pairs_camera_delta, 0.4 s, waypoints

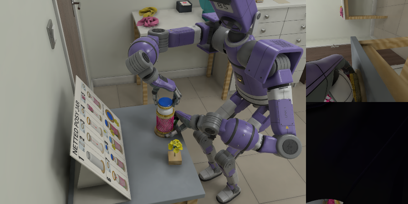R 49 -2 1072, 0 80 61, 99 -9 11, 56, tips 16 12 124, 20 83 125, 4 83 125, -12 77 122. L 58 119 1163, -84 49 24, 17 65 -74, 72, tips 4 -4 123, 14 -91 124, 3 -90 125, -12 -89 122. Camera 1588, 0 -80 -60

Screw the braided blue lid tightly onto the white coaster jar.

R: position x=-1 y=+5 z=+2 rotation rx=+0.0 ry=+0.1 rz=-0.2 grip=-15 thumb thumb_x=+0 thumb_y=+27 thumb_z=-5 index index_x=+0 index_y=-16 index_z=-2 middle middle_x=+1 middle_y=-9 middle_z=-2 ring ring_x=+0 ring_y=+0 ring_z=+0 | L: position x=-1 y=+16 z=+11 rotation rx=-1.0 ry=+1.5 rz=-1.6 grip=-15 thumb thumb_x=+11 thumb_y=-3 thumb_z=+1 index index_x=+7 index_y=+3 index_z=+2 middle middle_x=+2 middle_y=+2 middle_z=+0 ring ring_x=+0 ring_y=+0 ring_z=+0
